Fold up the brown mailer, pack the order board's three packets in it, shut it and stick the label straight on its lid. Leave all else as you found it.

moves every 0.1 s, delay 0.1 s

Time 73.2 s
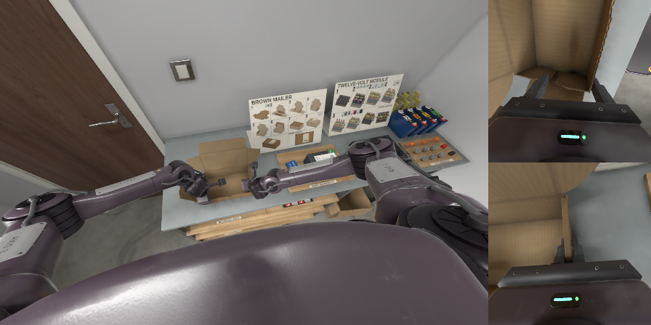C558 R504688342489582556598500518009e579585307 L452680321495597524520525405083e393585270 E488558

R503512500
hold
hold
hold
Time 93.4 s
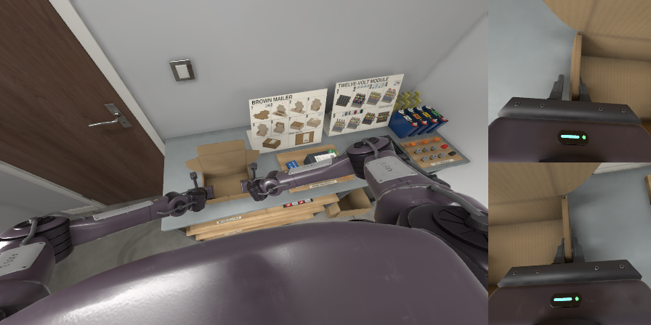C558 R503687341489581558598501518009e578585307 L447688330491583556598499518022e390591259 E488558

L493517499
L493518499
hold
L492517499
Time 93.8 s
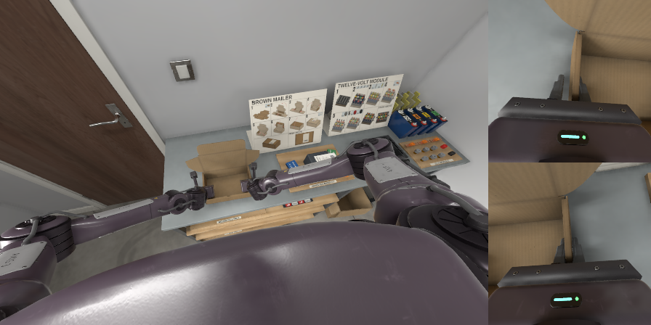C558 R503688342489582557598501518009e578585307 L447689331492584554598498517022e390591259 E488558

hold
hold
L496510499504499503510
L499503499504499503504
L503497500504500502500
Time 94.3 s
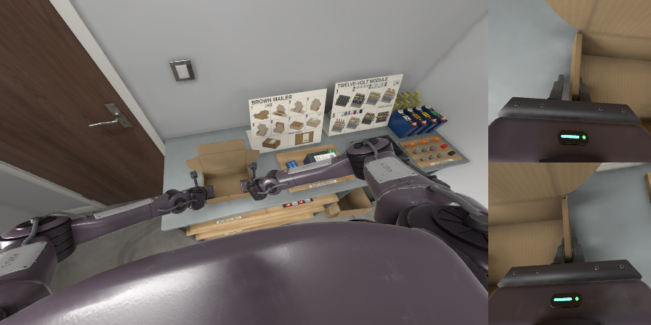C558 R503687341489581557598501518009e578585307 L447689330491584554598499518022e391591259 E488558

R506501504 L505492501
R504500507 L504491504
R499499509 L501492508503499500496
R496498515502499500500 L497496513e503498507
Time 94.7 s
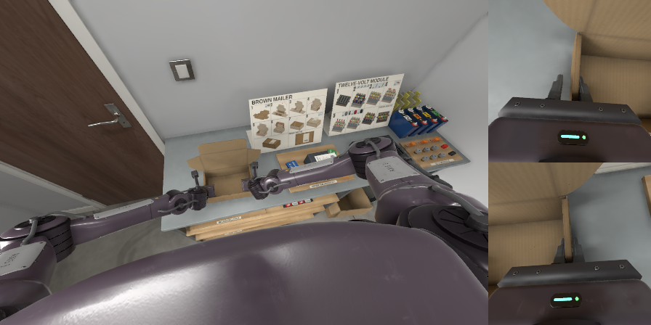C558 R505687342489581557598500518009e579584306 L448686331490583556598500518026e390591258 E488558

R493498519 L494499518501499500500e505498509
R491498523501499500500 L493499521
R491498524501499500500 L493499521500499500500
R493498522501498500500 L493499519500498500500
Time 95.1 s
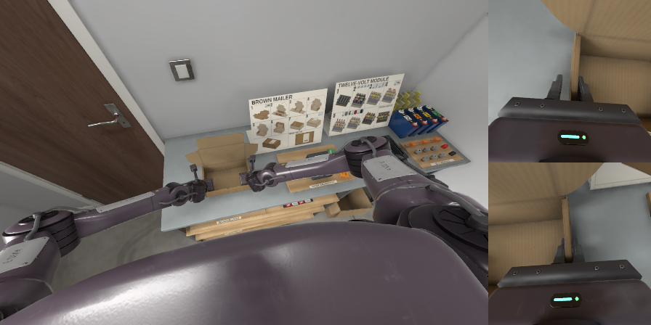C558 R501687353488581558598500520009e575584307 L445685340489582556598500519028e393591261 E488558

R494498519e489498505 L494500517
R495498514e489498505 L496500513
R497499509 L497499509501499500497
R499499504 L498499503501499500497
